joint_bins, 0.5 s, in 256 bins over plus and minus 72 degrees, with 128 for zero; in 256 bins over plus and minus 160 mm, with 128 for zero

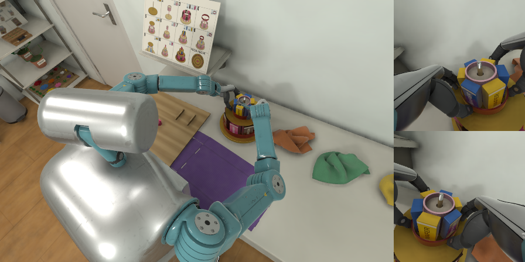R joints 59 11 -52 66 33 -57 55, 640 -25 134, 1 41 -91, 100 -7 -2, 54, tips 12 12 124, 20 83 125, 4 80 125. L joints 75 26 -86 73 49 -42 76, 637 80 133, 3 -42 -91, -99 -11 2, 54, tips 15 -12 124, 21 -81 125, 4 -82 125. Torso joints 341. Base. Camera 36 -333 990, 35 44 -83, 65 -75 -12

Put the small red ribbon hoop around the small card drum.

128 130 129 129 129 128 127 144 125 126 128 127 131 129 128 128 128 128 130 128 129 129 129 126 182 128 139 129 128 117 129 128 117 128 128 128 128 128
